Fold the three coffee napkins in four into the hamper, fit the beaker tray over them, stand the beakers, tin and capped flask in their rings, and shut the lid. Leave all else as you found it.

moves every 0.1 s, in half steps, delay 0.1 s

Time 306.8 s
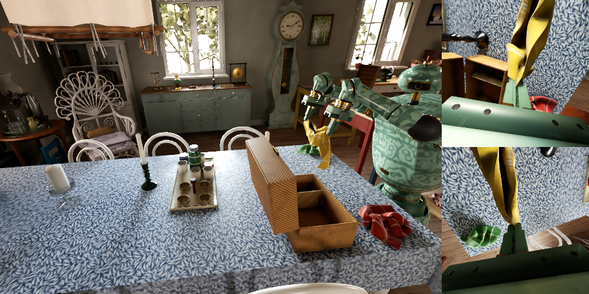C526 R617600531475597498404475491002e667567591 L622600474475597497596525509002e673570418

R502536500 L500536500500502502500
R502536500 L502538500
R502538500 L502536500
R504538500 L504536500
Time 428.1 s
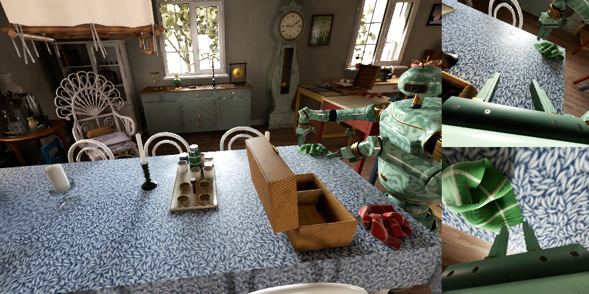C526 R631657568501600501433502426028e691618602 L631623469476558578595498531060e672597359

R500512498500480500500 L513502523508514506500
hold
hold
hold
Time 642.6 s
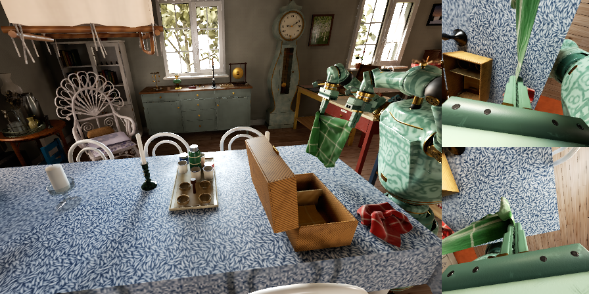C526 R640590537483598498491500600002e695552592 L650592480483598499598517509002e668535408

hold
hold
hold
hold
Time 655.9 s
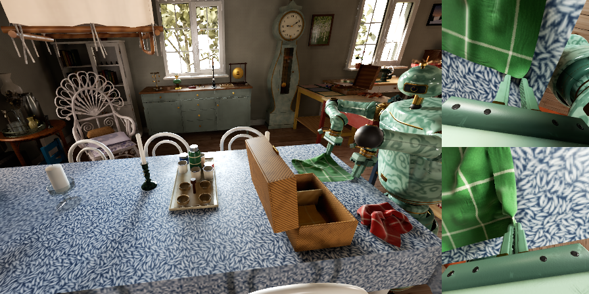C526 R663659538490599499491500600002e692599607 L675664482481598498598519509020e640583434

L484464501506500494500
L476458499508500492500
L476456501508502492500
L476456501506502494500
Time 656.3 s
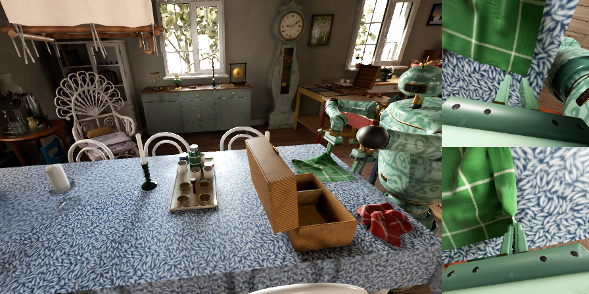C526 R663659538490599499491500600002e692599607 L673657482487599502599513509028e639580426

L472460503506500494500
L455466514508500496500
L433472523510500496500
L423476527510500496500
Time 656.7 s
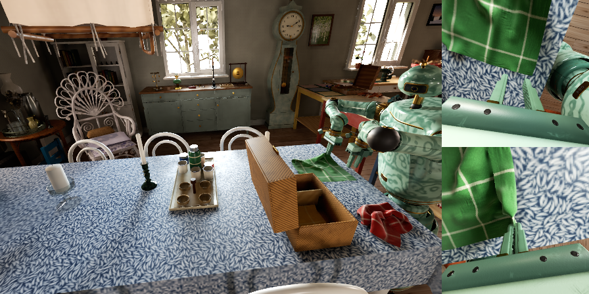C526 R663659538490599499491500600002e692599607 L664648484492599508599508509031e640579414

L423476529510500498500
L425476529510500498500e497522488
L425476529510500498500
L423476529510500498500
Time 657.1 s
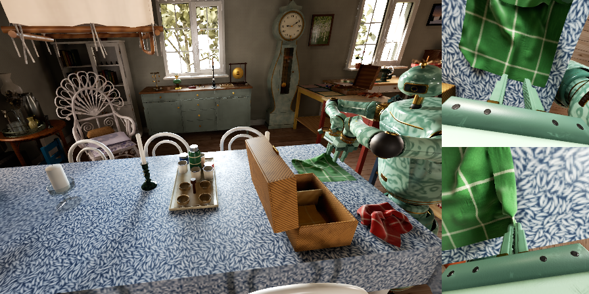C526 R663659538490599499491500600002e692599607 L649643490495599514599504509031e640582411

L423474529510500498500
L425476529510502498500
L429478527510500500500
L455486516
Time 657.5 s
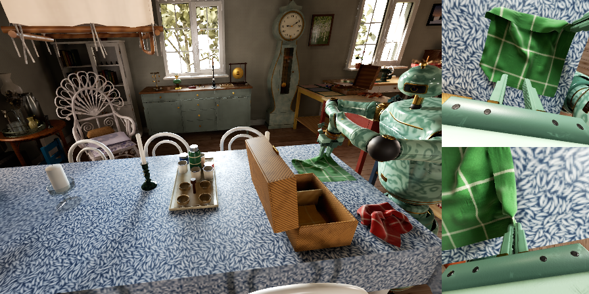C526 R663659538490599499491500600002e692599607 L631638497498598522600500509031e639586414

L486494505
L502498502502500500500
hold
hold
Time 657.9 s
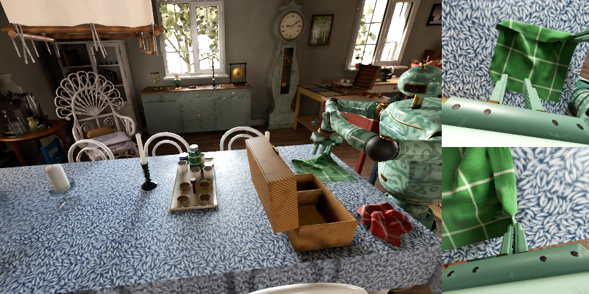C526 R663659538490599499491500600002e692599607 L627637499498597524600500509031e639586414

hold
hold
R502504508492500498500 L524502493496500502500
R503510516482500495500 L547506486494500500500
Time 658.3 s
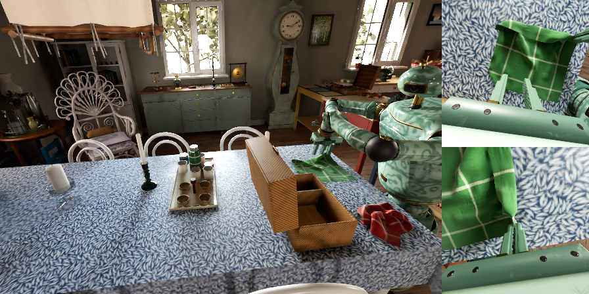C526 R663659538490599499491500600002e692599607 L627637499498597524600500509031e639586414

R503512520478500493500 L559506483494500500500
R503512518478498493500 L557508481494502500500
R503510518478498493500 L555508480494502500500
R503510518480500495500 L557508481492500498500
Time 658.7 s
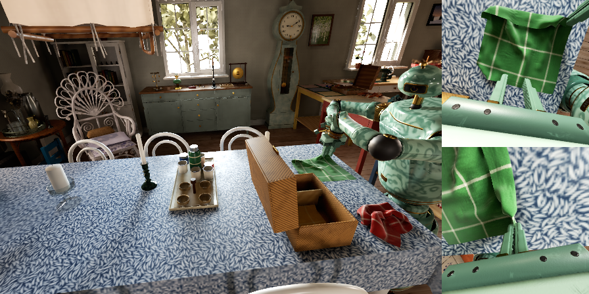C526 R663662543496598481491519598002e705603614 L641639494497598519600501509031e640583411

R501510516484500495500 L565514481490500498500
R501512512488500495500 L571520481490500498500
R502512510492500494500 L573524481490500498500
R503512512492498494500 L573522481490500498500
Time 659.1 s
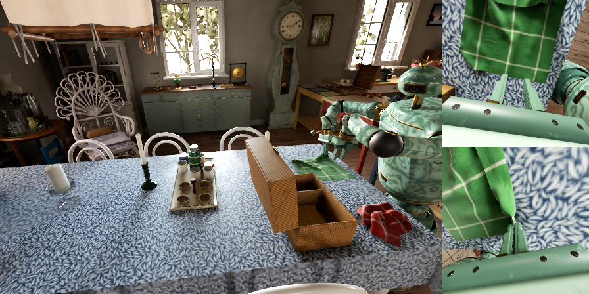C526 R664664546499596472492528596002e711604616 L653642491498599513600501509031e640581412

R503510512492498494500 L571522481488500497500
R500510510492498496512 L567522481488500497500
L544514488
R500502502498500498500 L516502495
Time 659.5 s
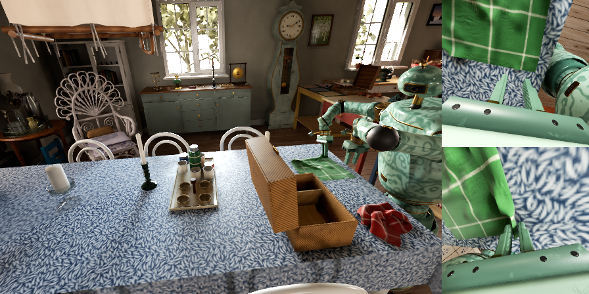C526 R664667548503594466491534594014e713605616 L668647486499600505600501509031e640578418

hold
hold
hold
hold
R500500506504500502500
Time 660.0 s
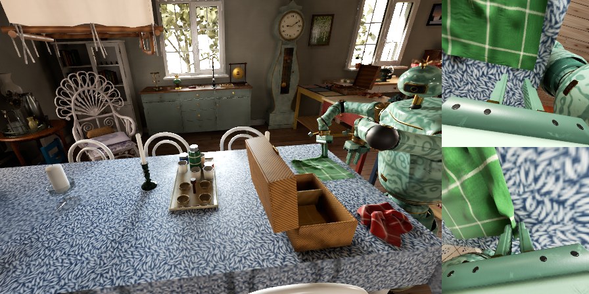C526 R664667548503594466491535593014e714605617 L668647486499600505600500509031e640577418

R501500514508500502500
R499500520510500502500
R499502520510500500500
R499502518510500500500
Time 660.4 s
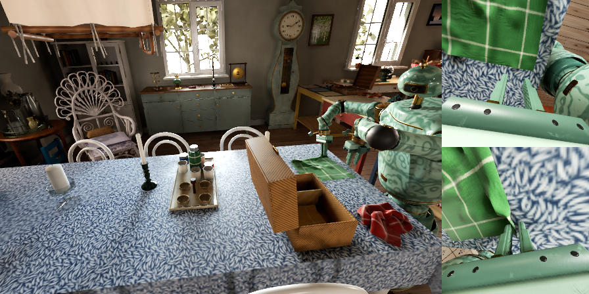C526 R663667551502596471491529595014e714605617 L668647486499600505600500509031e640577418

R499502518510500502500
R499500518510500502500
R499500520510500502500
R499500518508500502500
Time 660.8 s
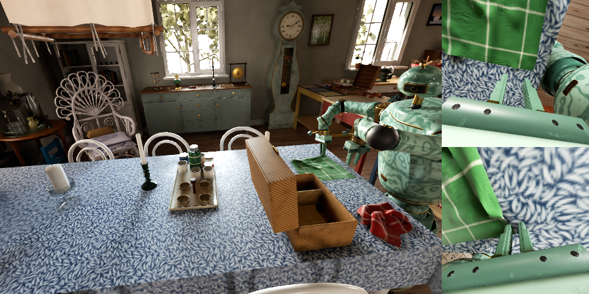C526 R663667555502597477491523597014e714604617 L668647486499600505600500509031e640577418

R501502518508500502500
R501500516510500500500
R499500516510500500500
R497500516510500502500
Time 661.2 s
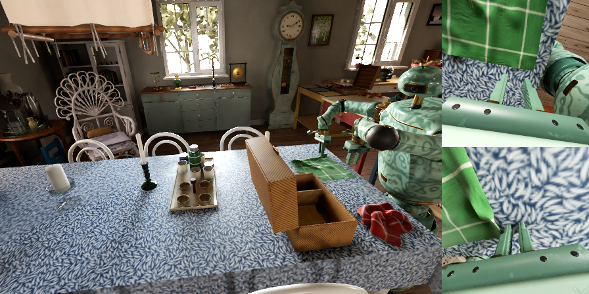C526 R663668559502599483491517598014e714604617 L668647486499600505600500509031e640577418

R499496516510500502500
R498482510508496502500
R498466504508490502500
R498458500508488502500
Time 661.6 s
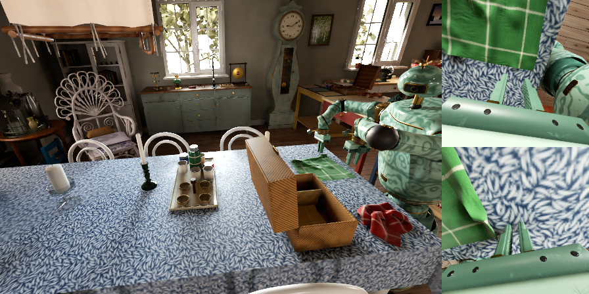C526 R662665562501600491489509599014e713602617 L668647486499600505600500509031e640577418

R496458498506488502500
R493460488504482502500
R491464476504474502500
R491466470502470504500
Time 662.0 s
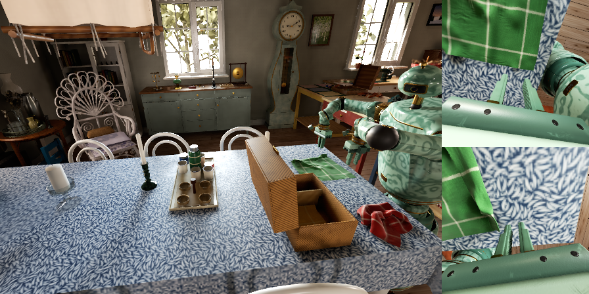C526 R661658561500600495479505598014e711600616 L668647486499600505600500509031e640577418

R489464468502470504500
R489464470502472504500
R489464470502472504500
R491466470502472506500
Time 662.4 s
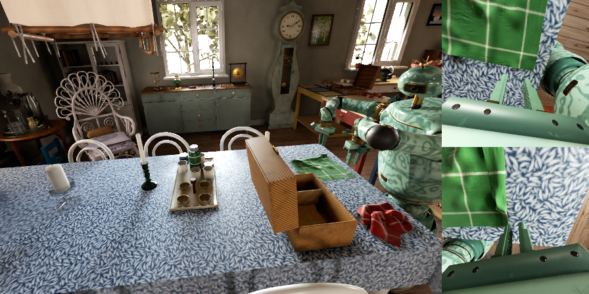C526 R659650555498600497458502591014e704597614 L668647486499600505600500509031e640577418

R491468472502474504500
R495478482500484502500
hold
L502500500
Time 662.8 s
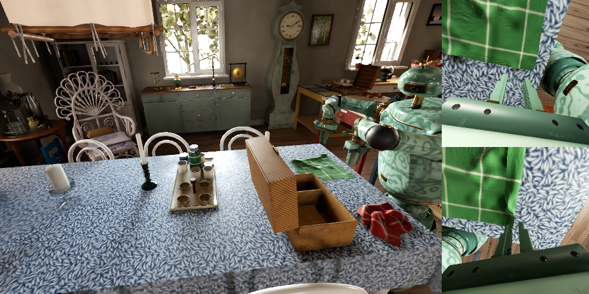C526 R657644549496600497443500582014e699594611 L668647486499600505600500509031e640577418

hold
R500500500 L504504502
L515528511498496500500e495520528
L525556521494490500500e492532554
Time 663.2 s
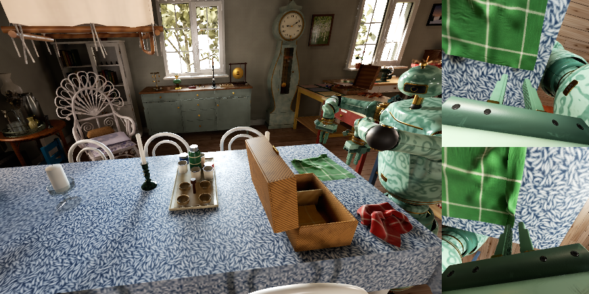C526 R657644549496600497443500582014e699594611 L669647486499600505600500509031e640578419

R502500500500498500500 L531568525492488500500e495538570
L531564525494490500500
R500498500 L521538515498494500500
hold
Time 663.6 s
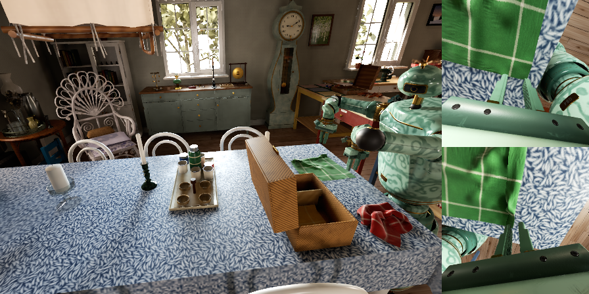C526 R657644549496600497442500581014e699594611 L675662492499600500599501517031e639586433

hold
L500498500500500500500
L500500500
hold
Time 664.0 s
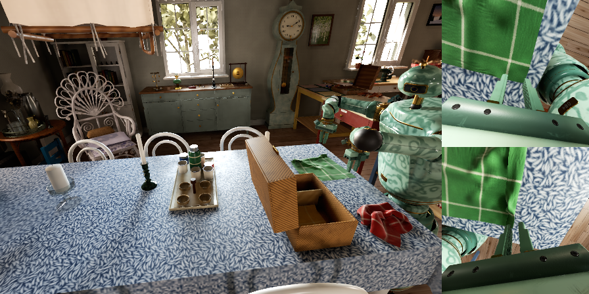C526 R657644549496600497442500582014e699594611 L675662492499600500598501517031e639586433

L502504500
L502508500
L500510500
L500510500
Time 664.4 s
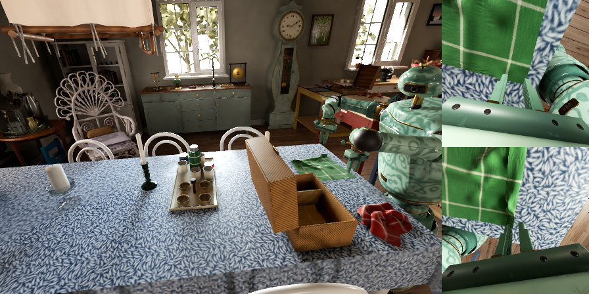C526 R657644549496600497442500582014e699594611 L675663492499600500598501517031e639587433

L502512498
L502512498
L500510500500498500500
L500508500
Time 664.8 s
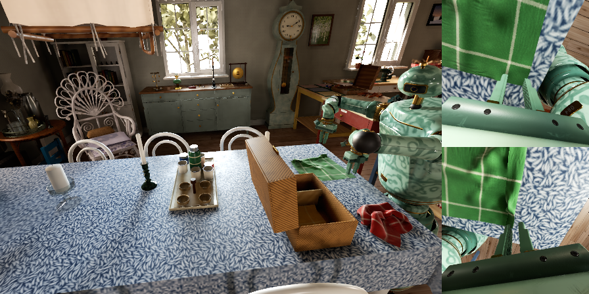C526 R657644549496600497442500582014e699594611 L675666492499600500599501517031e639589433

L500508500
L500508500
L500508500
L500508500
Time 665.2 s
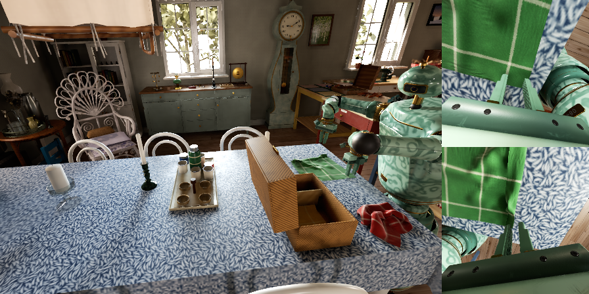C526 R657644549496600497442500582014e699594611 L675668492499600500598501518031e639590434

L502508500
L502510500
L500510500
L500508500
